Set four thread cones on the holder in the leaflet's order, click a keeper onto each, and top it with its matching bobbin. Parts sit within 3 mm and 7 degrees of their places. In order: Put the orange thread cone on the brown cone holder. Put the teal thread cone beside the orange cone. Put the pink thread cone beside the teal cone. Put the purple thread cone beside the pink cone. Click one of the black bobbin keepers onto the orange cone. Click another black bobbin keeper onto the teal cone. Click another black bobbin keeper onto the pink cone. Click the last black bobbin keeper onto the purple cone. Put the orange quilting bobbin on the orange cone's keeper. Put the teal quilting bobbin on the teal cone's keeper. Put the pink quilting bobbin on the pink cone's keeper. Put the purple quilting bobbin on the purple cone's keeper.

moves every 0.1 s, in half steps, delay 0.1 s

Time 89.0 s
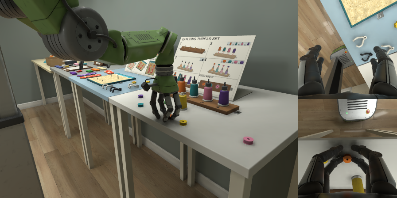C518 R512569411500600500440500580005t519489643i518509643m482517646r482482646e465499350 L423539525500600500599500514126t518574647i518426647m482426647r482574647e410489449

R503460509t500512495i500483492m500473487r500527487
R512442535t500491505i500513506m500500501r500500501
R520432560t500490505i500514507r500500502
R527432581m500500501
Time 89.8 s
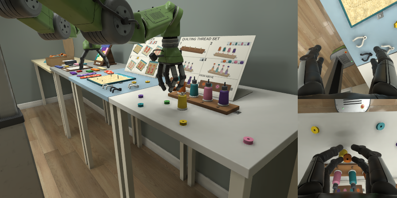C518 R521547437500600499441500581019t519483647i518517647m482519647r482481647e480491373 L423540525500600500599500514126t518574647i518426647m482426647r482574647e410489449

R534454596m500497499
R533460597
R533464600m500496499r500504499
R535476599m500496499
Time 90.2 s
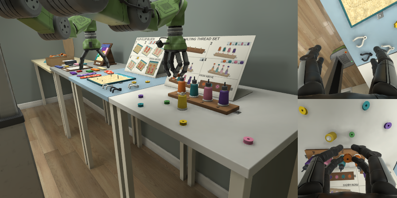C518 R528538458500600499441501581019t519483647i518517647m482519647r482482647e490483392 L423539525500600500599500514126t518574647i518426647m482426647r482574647e410489449

R530490591
R522512561
R512526532m500495498r500505498
R504522508
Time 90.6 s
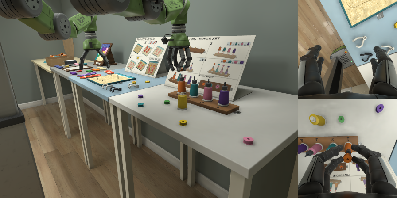C518 R533540472500600499441501581019t519483647i518517647m482519647r482482647e496478405 L423540525500600500599500514126t518574647i518426647m482426647r482574647e410489449

Rm500494498
hold
hold
Rm500494498r500505498
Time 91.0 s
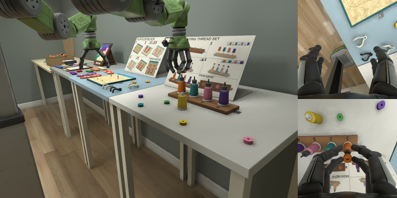C518 R533541472500600500441500581019t519483647i518517647m482518647r482482647e496479405 L423539524500600500599500514126t518574647i518426647m482426647r482574647e410489449

hold
R501500498m500493498
R502500497r500506498
hold
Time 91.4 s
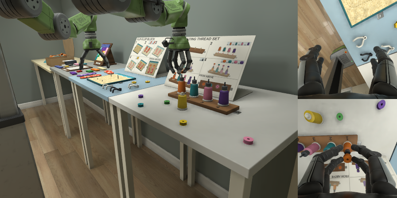C518 R533541473500600500441500581019t519483647i518517647m482518647r482482647e496479405 L423540525500600500599500514126t518574647i518426647m482426647r482574647e410489449

hold
hold
R498502499m500493498r500507498
R498506499
R498508496
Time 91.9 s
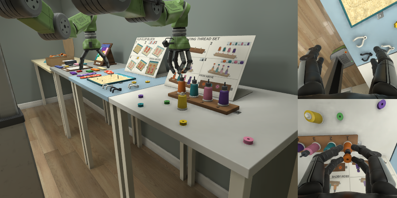C518 R533542473500600500441500581019t519483647i518517647m482518647r482482647e496480405 L423539525500600500599500514126t518574647i518426647m482426647r482574647e410489449

R498508496
R499510497m500492497
R499512497r500508498
R501516496
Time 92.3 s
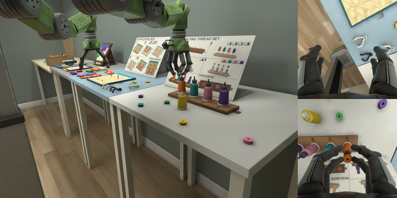C518 R533544473500600500441500581019t519483647i518517647m482518647r482482647e496481405 L423539525500600500599500514126t518574647i518426647m482426647r482574647e410489449

R501516496
hold
R499502497
Rm500492498r500509498
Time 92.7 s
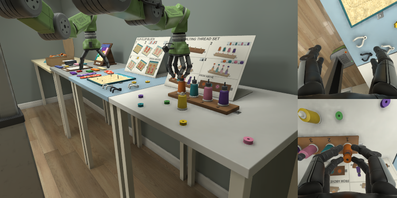C518 R533546473500600500441500581019t519483647i518517647m482517646r482482647e496481405 L423539525500600500599500514126t518574647i518426647m482426647r482574647e410489449

hold
Rr500509497
hold
Rt500495500i500505500m500497498r500503497
R499498497t500492500i500508500m500501498r500498498
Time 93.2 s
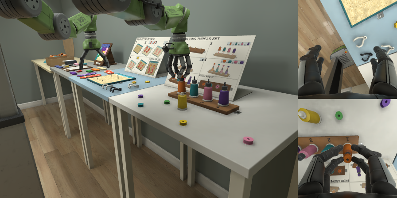C518 R533547473500600500441500581019t519482647i518517647m482518647r482483647e496481405 L423539525500600500599500514126t518574647i518426647m482426647r482574647e410489449

Rm500503498r500497498
R499496497i500505500m500504499r500496499
Rm500504500r500496500
Rm500505502r500495502
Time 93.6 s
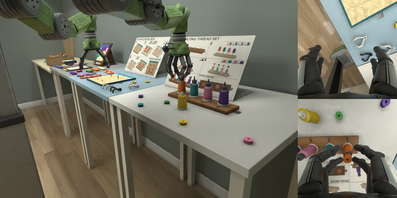C518 R533546473500600500441500581034t519475647i518525647m482521645r482479645e496481405 L423540525500600500599500514126t518574647i518426647m482426647r482574647e410489449

R491500492
R475504483
R451510469m500501500
R427516455
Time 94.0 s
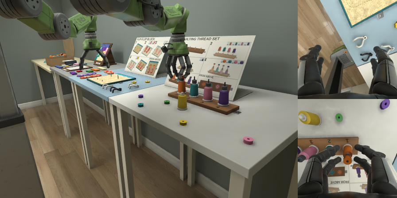C518 R530547471500600500441500581035t519475647i518526647m482525647r482475647e492484401 L423540525500600500599500514126t518574647i518426647m482426647r482574647e410489449

R411520446
R406520443e447534432
R404522442e450532432
R404524442e453526430
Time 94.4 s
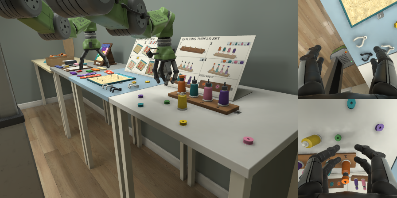C518 R512551460501600500441500581035t519475647i518526647m482526647r482475647e481491386 L423539525500600500599500514126t518574647i518426647m482426647r482574647e410489449

R406524443
R407524444501500503500
R418520449
R434516458
